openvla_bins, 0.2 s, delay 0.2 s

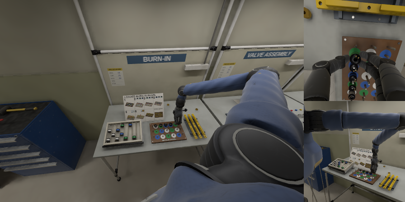R 246 204 1027, 0 77 63, 12 63 -77, 24, tips 0 -24 176, 15 23 178, -15 22 177. Base. Camera 890, 0 -77 -64

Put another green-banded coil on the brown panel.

128 136 134 128 128 128 15 128 128 128 128 128 128 128 128 128 128 128 128
